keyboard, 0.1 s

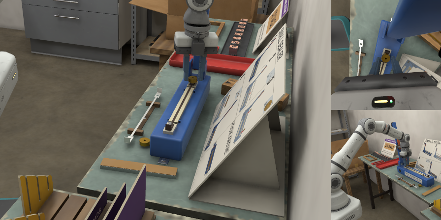R 96 499 1133, 0 100 1, 100 0 10, 30. Base. Camera 592, 2 47 88, 100 -4 0

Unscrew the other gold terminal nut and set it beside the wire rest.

> a2 e13 z10
